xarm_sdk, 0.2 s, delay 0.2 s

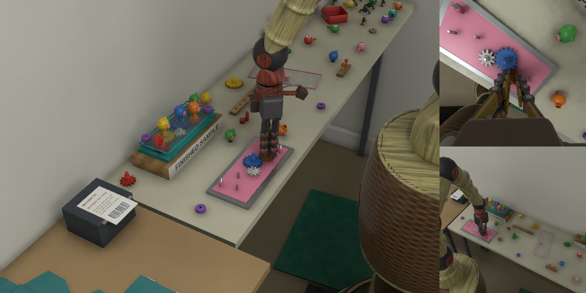R 459 -12 43, -1 1 -100, 40 -92 -1, 12. Base. Camera 247 1080 931, 23 -75 -62, -96 -28 -2
arm.set_servo_cartesian([459.2, -12.2, 43.1, -179.5, 0.2, 23.3])
arm.set_gripper_position(75)
base.move(0.0, 0.0, 0.0)

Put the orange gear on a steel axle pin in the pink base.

arm.set_servo_cartesian([459.6, -12.3, 42.9, -179.7, 0.2, 23.2])
arm.set_gripper_position(173)
